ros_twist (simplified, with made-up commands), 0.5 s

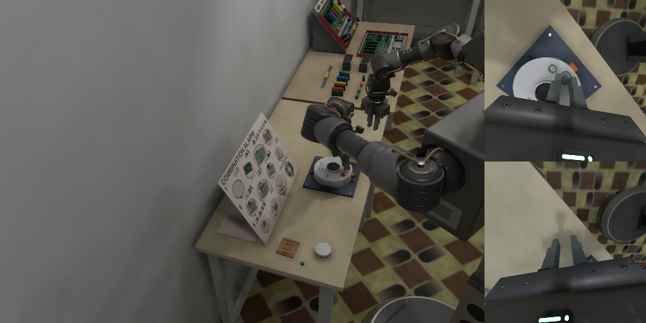R 604 -274 107, 0 0 -100, -100 0 0, 22. L 531 -36 76, -9 -19 -98, -91 42 0, 17. Base. Camera -306 984 1227, 64 -41 -65, -60 -79 -9

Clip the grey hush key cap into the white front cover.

right_twist: {linear: {x: 0.000, y: 0.000, z: 0.000}, angular: {x: 0.00, y: 0.00, z: 0.00}}
right_gripper: {position: 0.022}
left_twist: {linear: {x: -0.005, y: -0.003, z: -0.016}, angular: {x: 0.00, y: 0.00, z: 0.00}}
left_gripper: {position: 0.009}
cmd_vel: {linear: {x: 0.000, y: 0.000}, angular: {z: 0.000}}
